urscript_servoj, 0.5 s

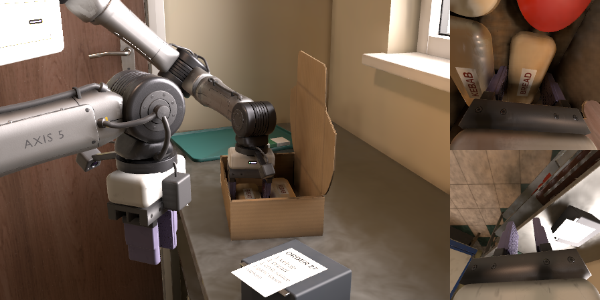R joints 44 51 -56 112 63 -95 59, 454 -273 163, 0 0 -100, 12 99 0, 30. L joints 34 39 -59 96 52 -86 158, 449 227 20, -6 -2 -100, -93 -36 7, 61. Torso joints 393. Base. Camera 704 -791 466, -27 91 -31, 96 28 -2
servoj([0.7687, 0.8951, -0.9861, 1.9598, 1.1054, -1.6617, 1.0212]) # right
rq_move(174) # right
servoj([0.5856, 0.6870, -1.0294, 1.6805, 0.9096, -1.4983, 2.7533]) # left
rq_move(89) # left
set_torso([0.393])
set_base([0.000, 0.000, 0.0000])

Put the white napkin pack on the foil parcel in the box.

servoj([0.7663, 0.8951, -0.9872, 1.9586, 1.1032, -1.6591, 1.0205]) # right
servoj([0.6632, 0.7453, -0.9964, 1.8205, 1.0035, -1.6241, 2.8134]) # left
set_torso([0.394])
set_base([0.000, 0.000, 0.0003])
